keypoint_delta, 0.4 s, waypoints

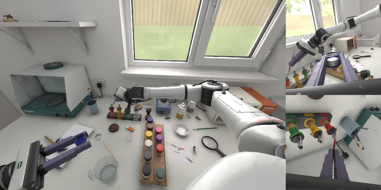R -169 414 563, -57 57 59, -76 -64 -12, 5. L -197 330 213, 82 0 57, 57 0 -82, 36. Base. Head -35 34. Camera 582, 0 56 83, 100 0 0

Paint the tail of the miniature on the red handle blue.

R503497495497498498504504499 L500500500479500529520500471 B500500500
